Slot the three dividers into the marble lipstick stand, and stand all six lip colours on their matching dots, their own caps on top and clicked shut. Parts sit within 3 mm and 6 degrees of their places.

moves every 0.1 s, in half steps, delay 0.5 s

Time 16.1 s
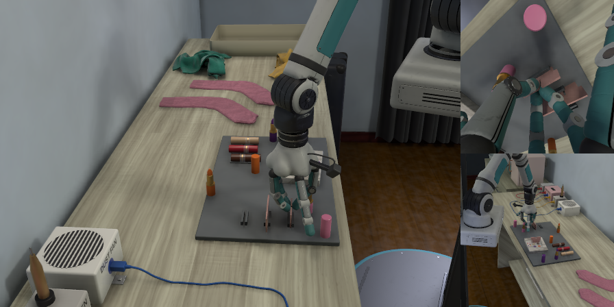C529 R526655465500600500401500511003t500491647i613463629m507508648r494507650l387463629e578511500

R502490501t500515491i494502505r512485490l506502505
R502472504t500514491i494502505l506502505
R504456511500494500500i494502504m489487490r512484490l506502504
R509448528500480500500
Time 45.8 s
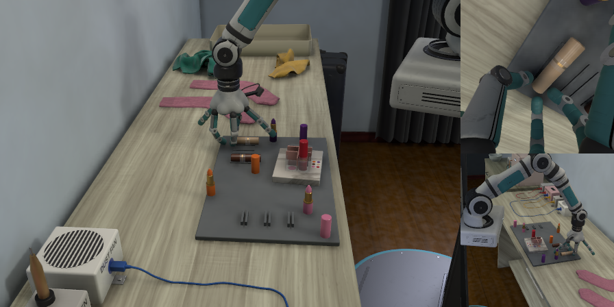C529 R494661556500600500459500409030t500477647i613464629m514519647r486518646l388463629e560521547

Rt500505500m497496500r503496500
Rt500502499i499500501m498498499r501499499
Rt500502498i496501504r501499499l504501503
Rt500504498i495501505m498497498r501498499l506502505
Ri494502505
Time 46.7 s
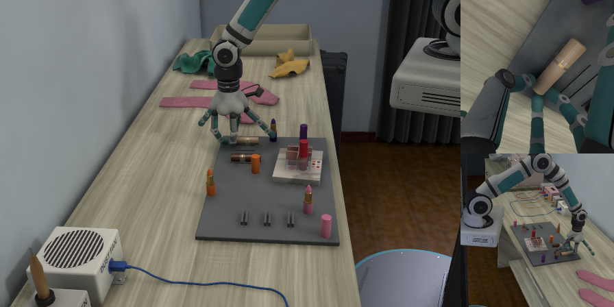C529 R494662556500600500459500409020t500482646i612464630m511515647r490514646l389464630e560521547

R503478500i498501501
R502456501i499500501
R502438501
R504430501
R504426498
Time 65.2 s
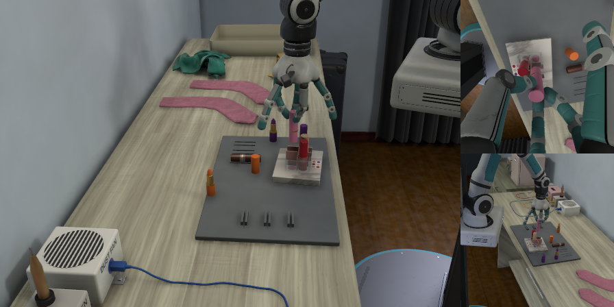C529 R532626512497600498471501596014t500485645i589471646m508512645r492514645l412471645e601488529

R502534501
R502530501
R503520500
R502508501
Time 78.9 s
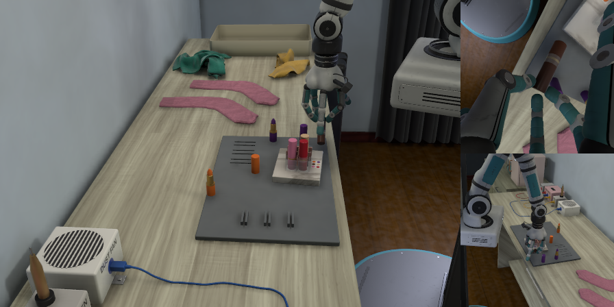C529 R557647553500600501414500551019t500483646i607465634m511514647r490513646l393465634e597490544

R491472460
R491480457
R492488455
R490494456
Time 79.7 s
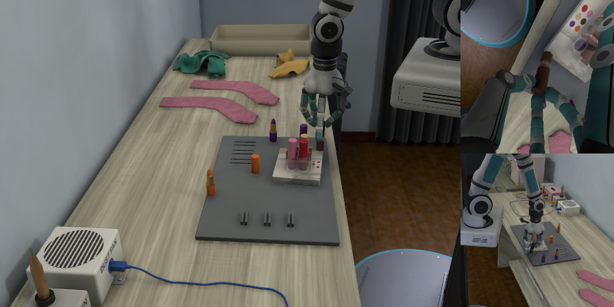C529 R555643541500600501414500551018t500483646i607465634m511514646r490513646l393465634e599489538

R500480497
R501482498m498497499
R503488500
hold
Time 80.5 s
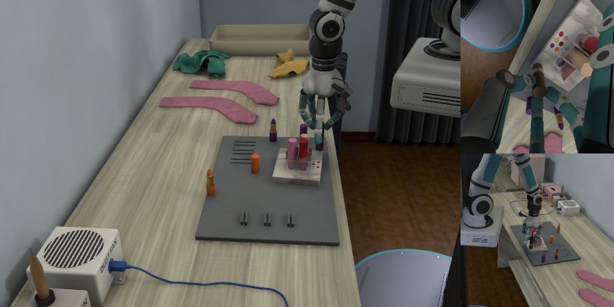C529 R552640531500600500414500551019t500483646i607465634m512514647r490513646l393465634e602488534

R488464493497484500500t500507497i498501501m495493497r503497498l502500501
R476448486497468503500t500509496i496501503m495492496r503496498l504501503
R465440480497454503500t500508496i495502504l505502504
R459436477497446503500i494502504m496491495l506502504
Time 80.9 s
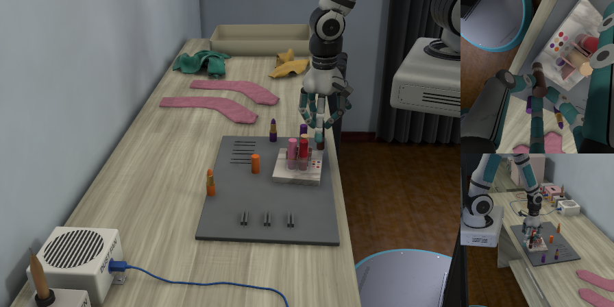C529 R552639531500600500414500551019t500483646i607465634m511515647r490513646l393465634e602488534

R458436476497444503500i494502504l506502504
R458440476497444503500i495501503
R458448476497446503500i494502503l505502503
R462474480499452504500
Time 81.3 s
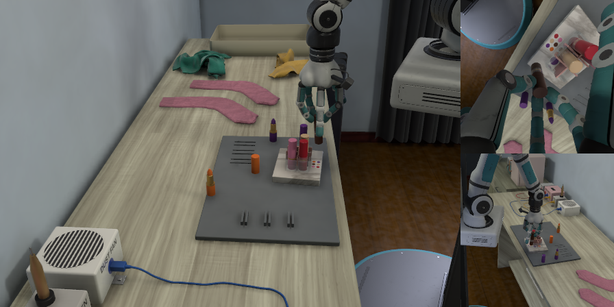C529 R549633529499600499408500540016t500484646i605466636m510515647r492512644l395466636e607486534

R469502485500460503500i495502503r502498498l505502503
R482522491499476502500i495502503l504501502
R494526498499490502500
R502518501t500506497i497501501m497492496r501499500l503501501
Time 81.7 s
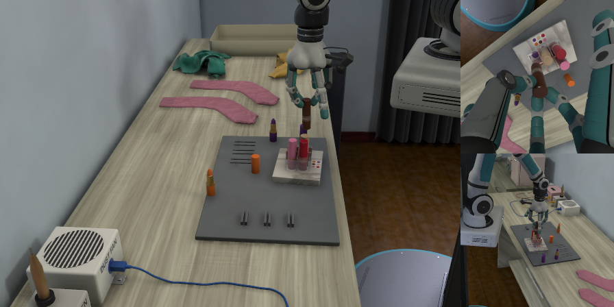C529 R540620524498600497400498500016t500484646i599468640m510515647r492511644l401468640e613485534

Rt500505498i499500500m498493497r500500501
Rr501500500l502501501
Rr501499499
R503500500m497493496
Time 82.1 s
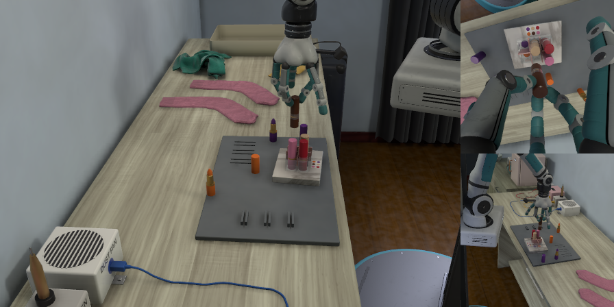C529 R534618520497600496404496473016t500484646i593470643m510515647r492511644l406470643e608486533

R504510501
R504524501t500506497
R503538503m496493496
R502546501i499500500l501500500
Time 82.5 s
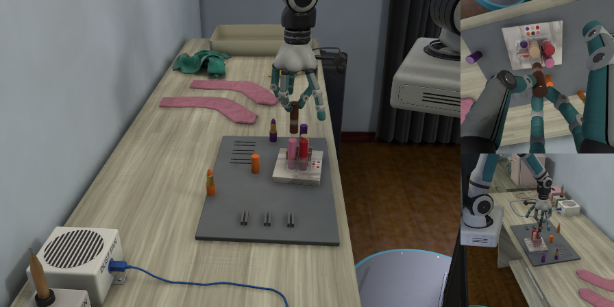C529 R533621520497600496404496471016t500484647i590471645m511514647r492512645l409471644e607486533

R502542501m496492496
R502532501t500507496r501499499
R502528501
R502530501
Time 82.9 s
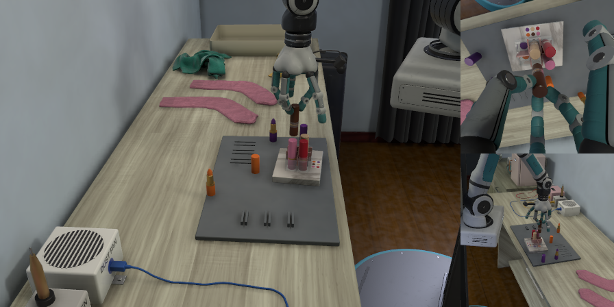C529 R533623520497600496404496471016t500484647i590471645m511514647r492512644l410471645e605487532

R502532501r501498499
R503532500
R503526500
R503520500
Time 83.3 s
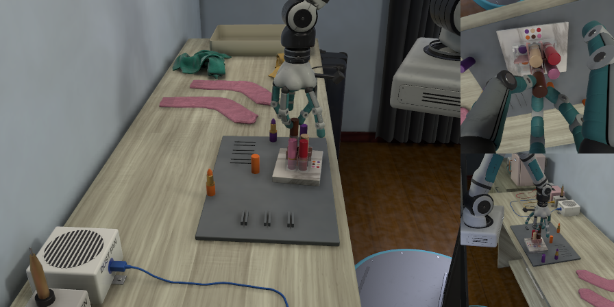C529 R533632520497600496404496471016t500484647i589471645m511514647r492512644l411471645e597490531

hold
hold
R503498503
hold
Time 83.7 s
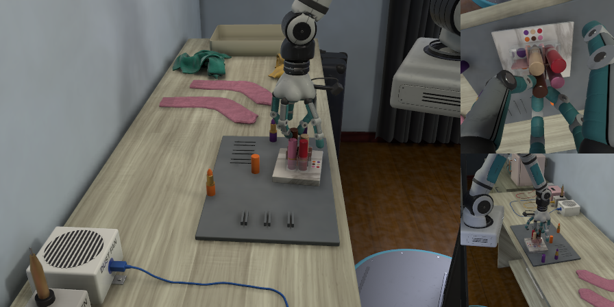C529 R533640520497600496404496471016t500484646i589471645m511514647r492511644l411471645e592492531

hold
Rt500505498m497493497r501499500
R503500500t500502499m499498499
Rt500499500m500501500r500501500
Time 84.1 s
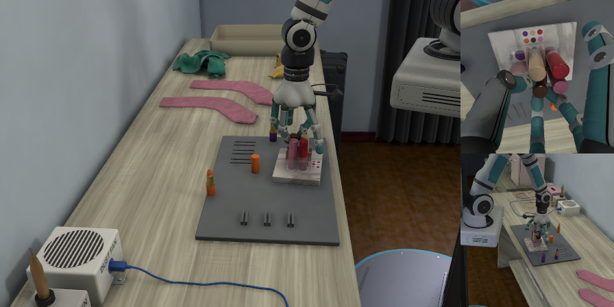C529 R533643520497600496404496471016t500484646i589471645m511514647r492511644l411471645e589494530

Rr499501500
Rt500499500m501501500
Rt500499500r499501500
Rt500496500i502500499m502502500r498503500l498499499
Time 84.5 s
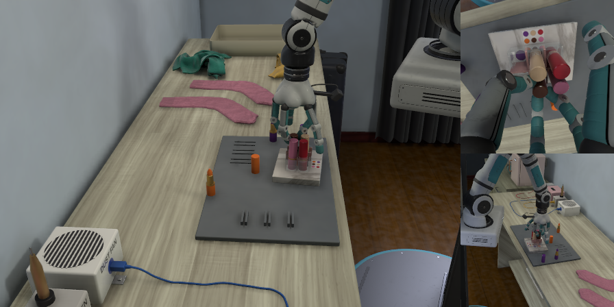C529 R533643520497600496404496471016t500484646i589471645m511514647r492511644l411471645e589494530

Rt500495500m503503500r498503500
Ri505498497m502502500l495498497
Ri511496494r498503501l488496493
Ri517494490r498503502l487496492
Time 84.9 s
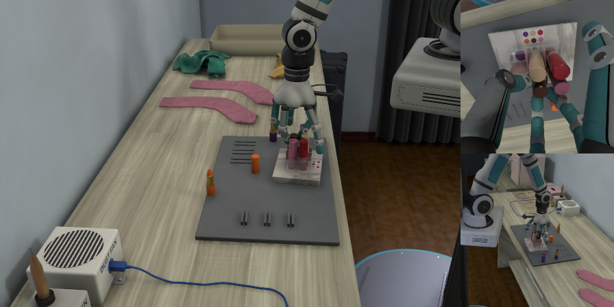C529 R533643520497600496404496471019t500482647i589471645m512516647r491512645l411471645e589494530

Ri515495491r498503502l485495490
R502494501i511497492r498502501l488496491
R502478501i506498495l491497493
R503458505
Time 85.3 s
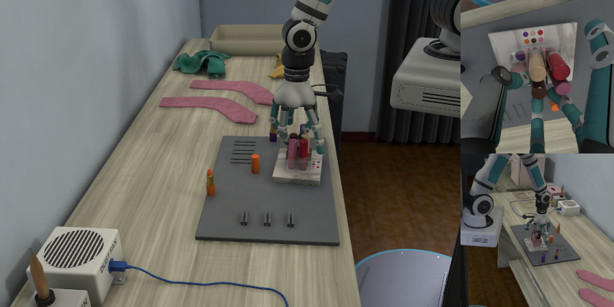C529 R533643520497600496404496471026t500478647i591471644m514518647r490515644l409470644e589494530

R511452524500504500500i503499497
R519460546501508498500t500499500m500501499r499501500
R526490570501514498500
R530518586503516497500t500499500
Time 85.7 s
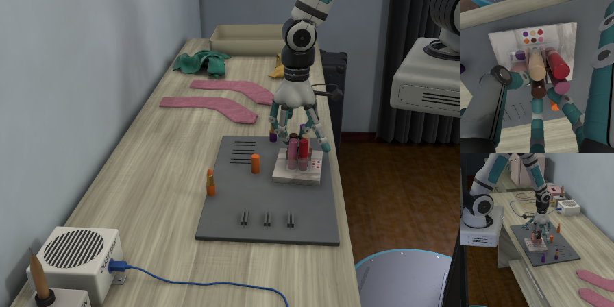C529 R533643520497600496404496471029t500477647i609465633m514518647r487518646l392465633e589494530

R531532595503518497500i503499497
R534534594503518497500
R534532592504518498500
R532530585504516498500
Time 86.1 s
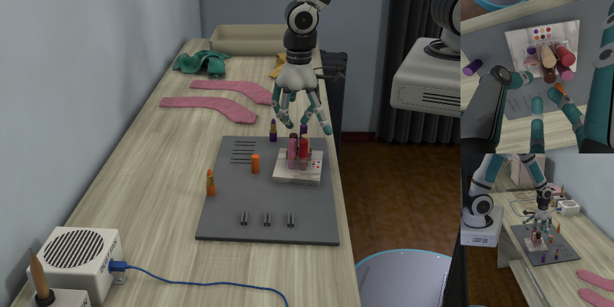C529 R536634527497600496403496475030t500477647i611464631m514519647r486519646l387463629e597490533

R524530563504512498500
R515526538504508498500
R507514516
hold
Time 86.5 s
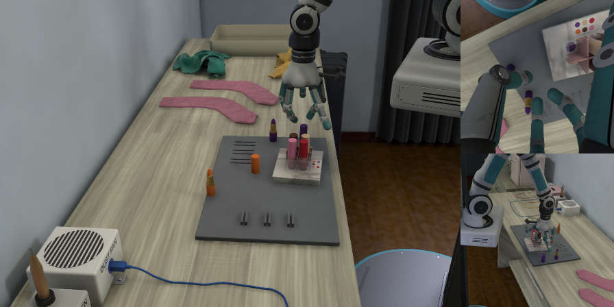C529 R542641546499600497401499488031t500476647i612464630m514519646r486519646l387463629e596490540

hold
hold
R503514500
R501528498t500502500i501500499m500499500r501499500
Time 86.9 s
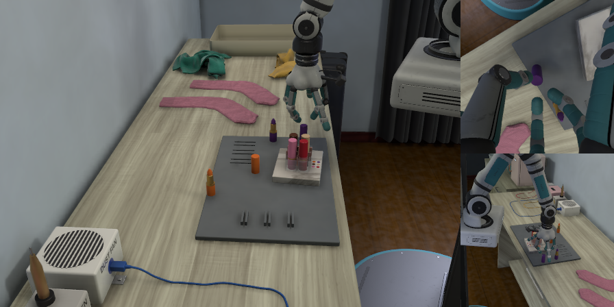C529 R546646558500600499400500495032t500476647i612464630m514519646r486519646l387463629e591493547

R500532500t500505500m498496500r503496500
R502526501m495494500r505494500
R504514501t500505500m497497500r503496500
R503504500t500505500m497496500r503496500
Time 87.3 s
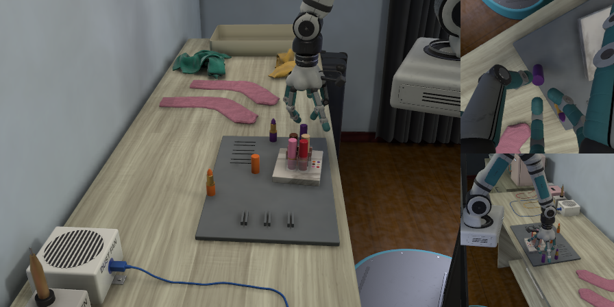C529 R546647558500600500400500496032t500476647i612463630m514519646r486519646l387463629e591493547

Rt500503499m499498499r501498499
Rt500513492i499500500m493490493r507490493l503501503
Rt500522484i497501503m487483487r513482486l506502505
Rt500524482i494502505m486481485r514481485l506502505
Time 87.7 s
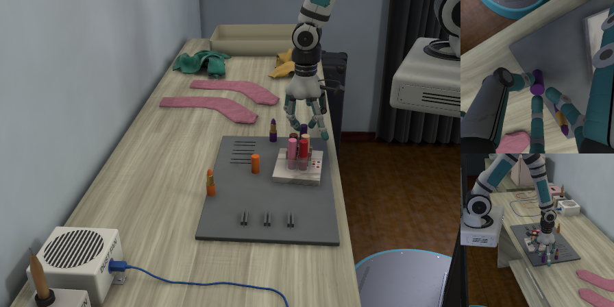C529 R546654558500600500400500496022t500481647i611464631m511515647r489515647l387463629e585497548

R502496501t500525481i494502504m486480484r514479484l506502505
R499478502500502500500i495502504m485479483r514479483l506502505
R489456501500506500500i494502504l506502505
R466442501499514502500i494502504l506502504
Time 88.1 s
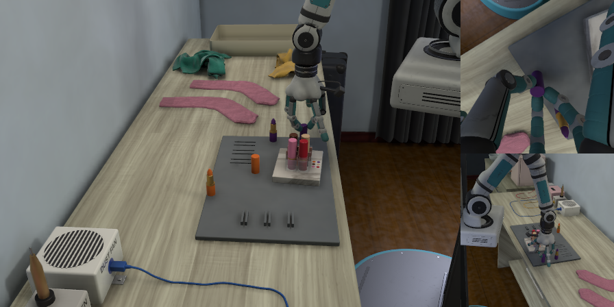C529 R546654558500600500400500496016t500485646i609465633m509513645r491513646l389464631e584497548

R442436502499520502500
R425436504500526500500i495501503
R424444505500528500500i495501503l504502503
R441464503500522500500t500524483i496501502l506502503
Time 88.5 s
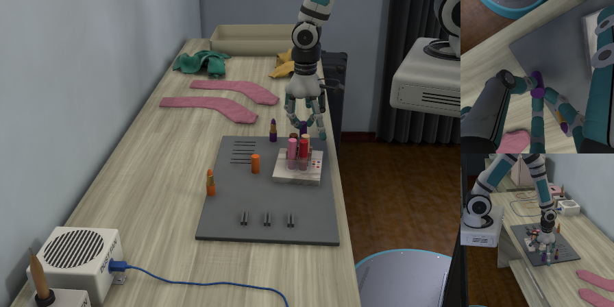C529 R545651558500600500400500497014t500486644i603467638m509513645r492513645l396466637e586496548

R462484503500514500500
R482496501i498501501l502501501
Ri498501501r514478483l503501501
hold
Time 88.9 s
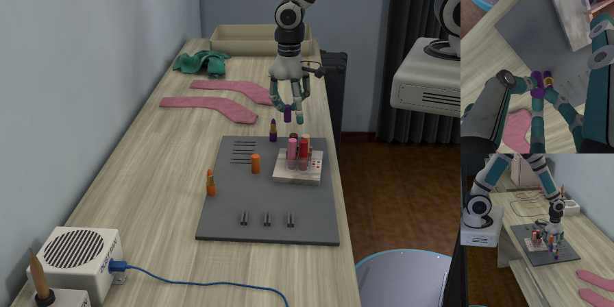C529 R532638558500600500401500513014t500486644i596469642m509513645r492513645l402468640e591493546

hold
R503510500i498501501l502500501
R503522500502502501500
R503528500
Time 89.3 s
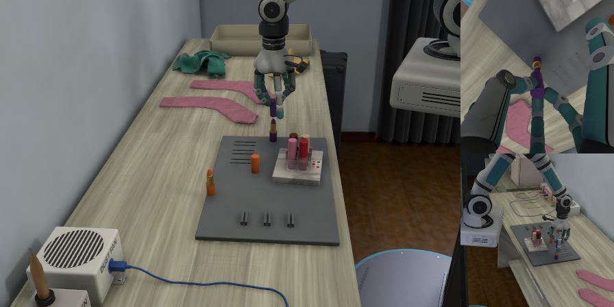C529 R524635558500600500402500522014t500486644i593470644m509513645r491513645l407470643e589494545

R503530500
R503530500
R502530501
R502528501
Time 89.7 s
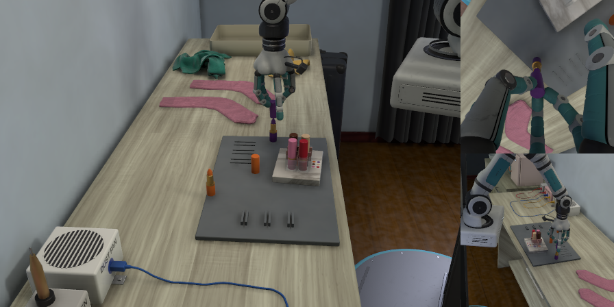C529 R524636558500600500402500522014t500486645i591471645m509513645r491513645l410471645e588495545

R504524501
R504520501
R504524501
R503528500t500525481i499500500r515479483
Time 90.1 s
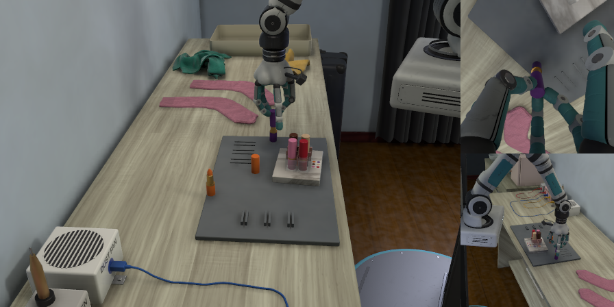C529 R524643558500600501403500522014t500486645i590471645m509513645r491513645l411471645e584497546

R506534499
hold
R504524501
hold
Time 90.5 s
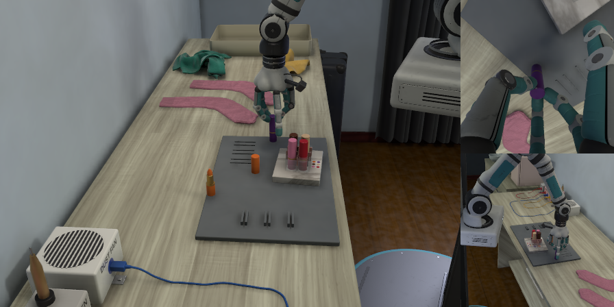C529 R524647558499600501403499522014t500486644i590471645m508513645r491513645l411471645e580500547

hold
R507496498498500499500
R508474493498502499500
R512452482500508500500
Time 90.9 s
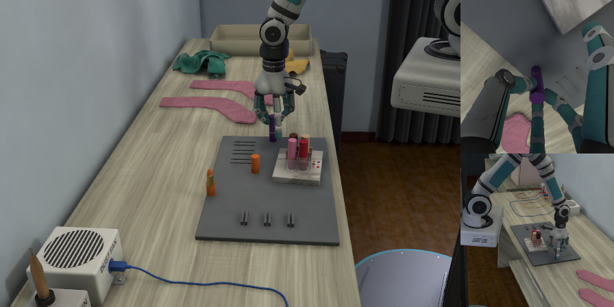C529 R524649558499600501403499523014t500486644i589471645m506513644r491513645l411471645e579501547

R521434468500514500500
R533432447500524500500
R541436430500532500500
R544442420499536502500
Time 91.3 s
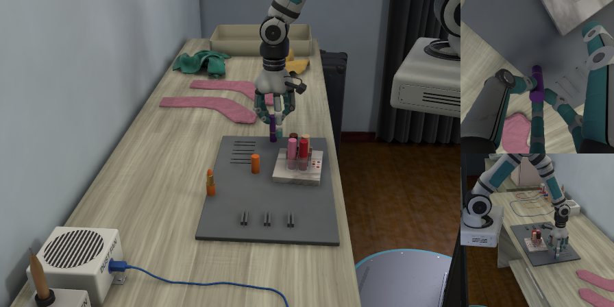C529 R524648558500600500403499523014t500486644i589471645m507513644r491513645l411471645e579501547

R545446416499536502500
R545450416498536499500
R543456421498534499500
R534472442498528499500
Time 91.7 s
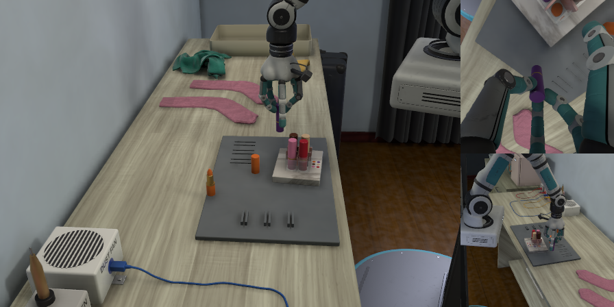C529 R529635549499600501407499536014t500486644i589471645m507513644r492513645l411471645e590493542

R523490462498518499500
R509500482
hold
hold
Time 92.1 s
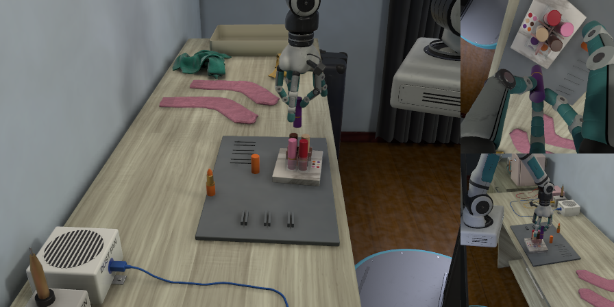C529 R539624531499600501420499559014t500486644i589471645m507513644r492513645l411471645e606486535

hold
hold
hold
R502510501500500503500
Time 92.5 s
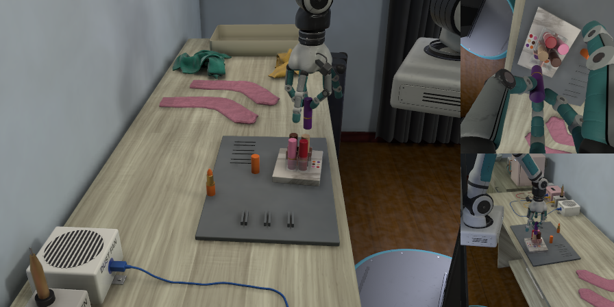C529 R543622524499600501427499568014t500486644i589471645m507513644r492513645l411471645e612485533

R502524501502502504500
R502538501
R500546500
R500542500
R502534501
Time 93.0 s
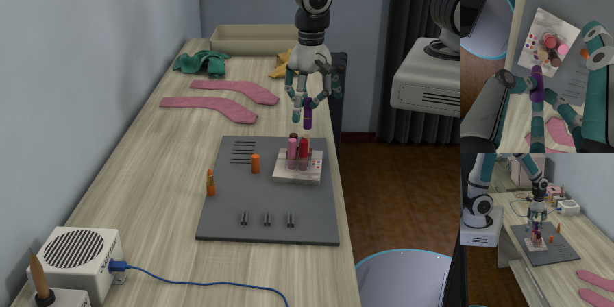C529 R542622524500600500426499568014t500486644i589471645m507513644r492513645l411471645e611485533

R503530503
R504530501
R503532500
R502532501
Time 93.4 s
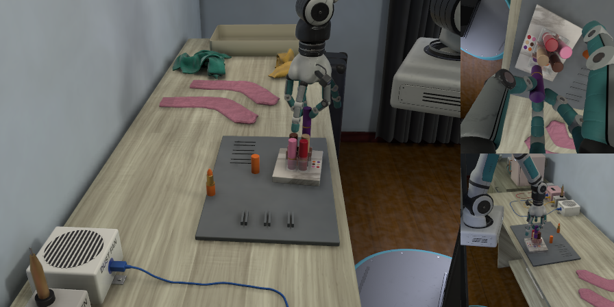C529 R542630524498600501427498568014t500486644i589471645m507513644r492513645l411471645e605487532

R502528501
R502520501
hold
hold
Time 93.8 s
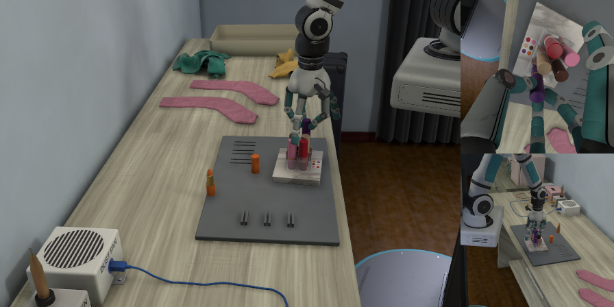C529 R542637524498600501427498568014t500486644i589471645m507513644r492513645l411471645e598489531

hold
hold
R502500501t500513492m493489493r508489492
Rt500501500m500499500r500499500
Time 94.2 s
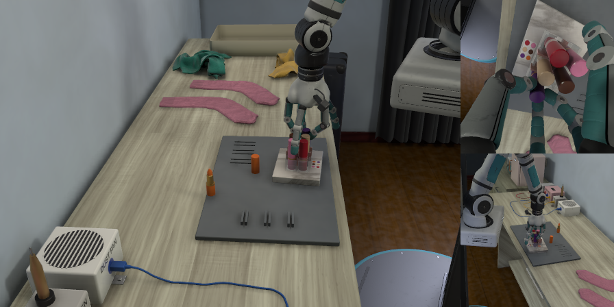C529 R542644524498600501427498568014t500486644i589471645m507513644r492513645l411471645e593492530

R502500501t500499500m500501500r500501500
Rm500501500r500501500
Rt500500499m500500499r500500499
Rt500500499m501501499r499501499
R503496500t500498499
R502480501m501501500r499502500
R497462500500498500500t500499500r499501500
R484450497500496500500t500499501i509497495m502501501r498502501l491497495
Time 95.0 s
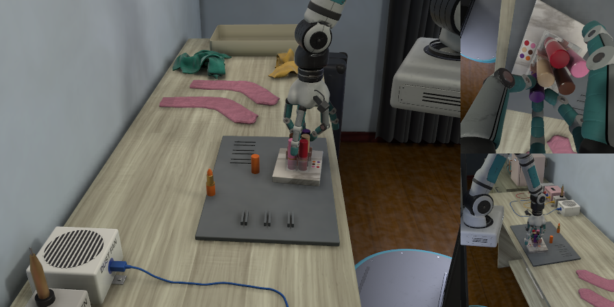C529 R542644524498600501427498568018t500483645i589471645m508515645r490515646l411471645e592492530

R468450492500492500500t500497502i513496492m504503502r497503501l487496492
R443472488500486500500t500496502i513496492m504503502l484495490
R423498484498482499500t500496502i512496492m503502501r498502501l487496491
R414520482500478497500i509497494m502501501l490497493
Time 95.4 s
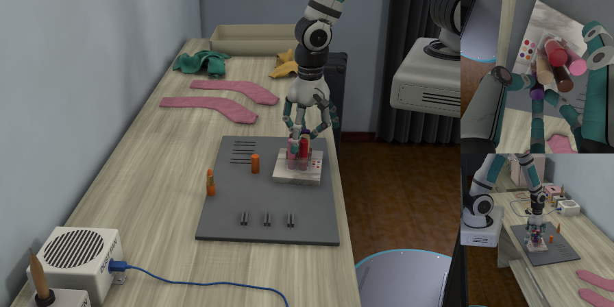C529 R542642524498600501427498568021t500481644i589471645m509516644r489516645l411471645e594491531

R413530484498478499500i508497494l493498494
R420538484498480499500i506498495
R432540486500484500500l498500498
R455536489499490502500l496499496
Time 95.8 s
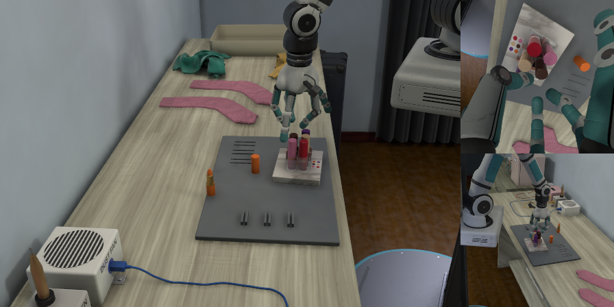C529 R533634522498600501422498562028t500478646i601467638m512518646r487518646l397466637e597490531

R478530495499494502500l496499496
R494516501i501500499
R502504501
hold
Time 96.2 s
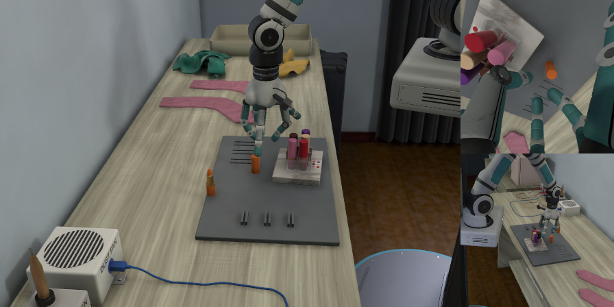C529 R515641518500600500413500550031t500477647i611464631m513519647r486519646l391464633e581499528

hold
R503512500
R501526498t500502500m499498500r501499500
R501530498t500505500m497495500r503496500
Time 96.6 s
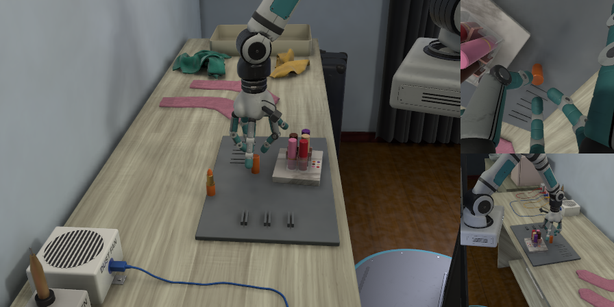C529 R509647516500600500411500546031t500477647i612464630m513519647r486519646l391465632e574505527

R503526500t500505500
R504514501t500505500m497495500r503496500
R503504500t500505500m497496500r503496500
R502500501t500501499m499499499r501499499
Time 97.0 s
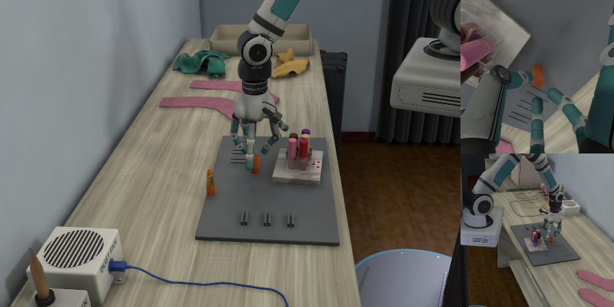C529 R510649516500600500411500546031t500477647i613464629m513519647r486519646l391465633e573506527

Rt500511494i497501502m494491494r506492495l498499498
Rt500520487i494502505m489485488r510486489l501500501
Rt500523485i494502505m487483487r512483488l504501504
R503494500500502500500t500523484i494502505m487482486r512483487l506502505
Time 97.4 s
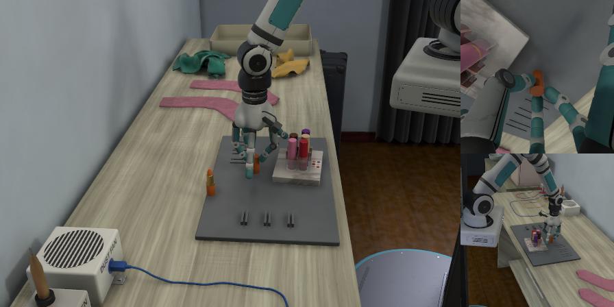C529 R510653516500600500411500546020t500482647i613464629m510514647r489515647l391465633e570509526

R497478495500506500500t500523484i494502505m487481486r513482487l506502505
R484460485499510502500t500524483i494502504m487481485r513482486l505502504
R462452467499520502500i494502504m487480485
R441450449500532500500i493502504
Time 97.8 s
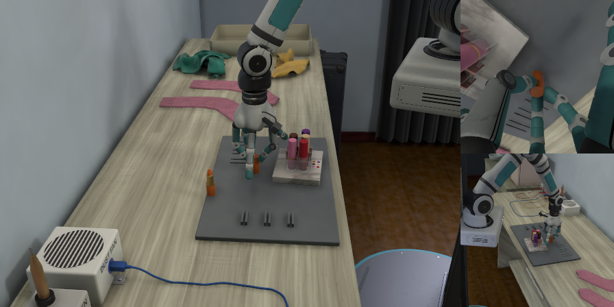C529 R510654516500600500411500546016t500484646i610465631m509513646r491513646l392465633e570509526

R430452441501538498500i493502504l501500501
R428452437500540500500i494502504
R429454438499540502500i495502503
R434458442499536502500i495502503
